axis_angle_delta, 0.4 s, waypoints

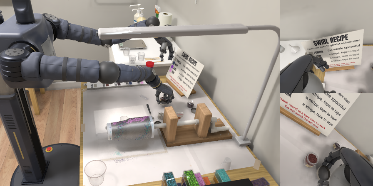R 686 38 38, 0 0 -100, 98 18 0, 34, tips 15 19 124, 23 68 126, 6 69 125, -9 40 58, -21 40 53. L 711 214 221, 1 -33 -94, -75 -63 21, 59, tips 15 -10 124, 24 -84 126, 6 -84 125, -10 -40 66, -22 -39 60. Base. Camera 458 -1023 811, 7 83 -56, 100 -6 3

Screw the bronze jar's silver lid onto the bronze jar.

right position: -0.2 0.1 1.0; rotation: 0.95 -0.21 0.25 3.1; gripper: 2.0; thumb: 0.1 1.2 -0.2; index: -0.1 -0.6 -0.1; middle: 0.0 -0.6 -0.1; ring: 0.0 0.1 -0.1; little: 0.0 0.1 -0.1
left position: -0.3 -0.4 0.3; rotation: -0.98 0.18 0.00 2.9; gripper: 5.3; thumb: 0.0 -0.3 0.0; index: -0.1 0.1 0.0; middle: 0.0 0.1 0.0; ring: 0.0 -0.1 -0.1; little: 0.0 -0.1 -0.1
base: 0.1 0.0 -0.1
